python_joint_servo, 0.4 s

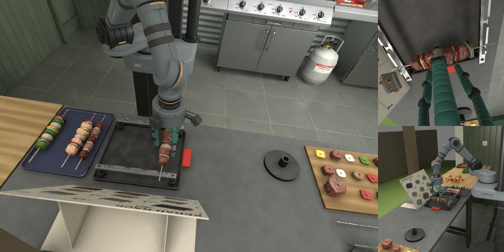R joints 32 -74 35 109 -10 41 91, 458 160 884, -1 0 -100, -86 -51 0, 69. Torso joints 757. Base. Camera 924 232 1499, -68 -1 -73, -12 99 9
arm.servo_j([0.558, -1.296, 0.615, 1.905, -0.176, 0.723, 1.583])
arm.gripper.move(0.069)
torso.move(0.757)
base.move(0.000, 0.000, 0.000)

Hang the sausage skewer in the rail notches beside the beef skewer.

arm.servo_j([0.646, -1.275, 0.464, 1.998, -0.207, 0.798, 1.462])
arm.gripper.move(0.037)
